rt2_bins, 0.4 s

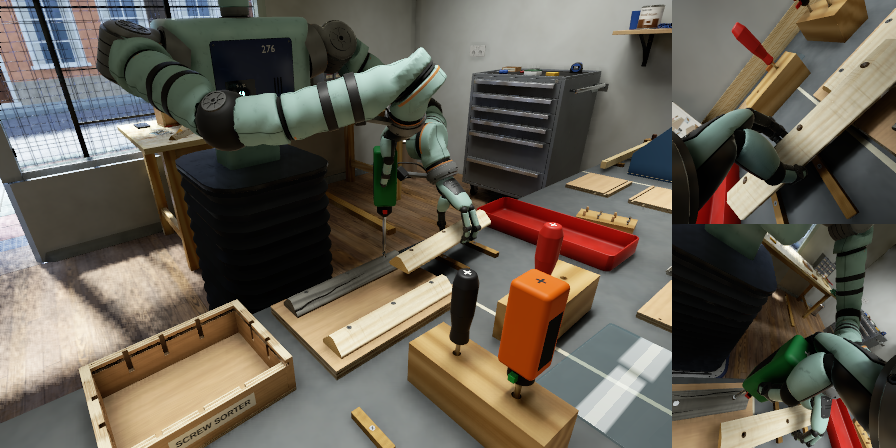R 416 87 1015, -5 -7 -100, -80 60 0, 36, tips 21 16 104, 17 64 105, 3 65 105. L 474 223 872, 0 0 -100, -100 -1 0, 42, tips 13 -11 105, 17 -66 105, 4 -66 105. Base. Camera 933 -387 1251, -75 51 -43, 58 81 -5

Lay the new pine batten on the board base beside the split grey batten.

0 127 129 129 129 129 157 188 128 128 128 128 128 128 128 128 128 128 128 128 128 128 128 169 127 128 128 128 128 128 128 128 128 128 128 128
